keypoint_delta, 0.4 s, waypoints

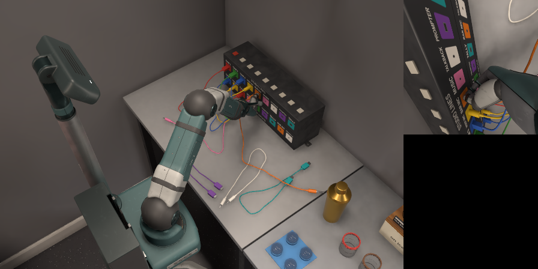R 152 1360 1272, 37 3 93, 12 99 -8, 0, tips 17 43 122, 17 53 123, 6 45 64. Base. Camera 1497, -5 78 62, 100 6 0

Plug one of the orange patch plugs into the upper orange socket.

R501499504497469501504526498t498475502i498528504m500499509 B500500500
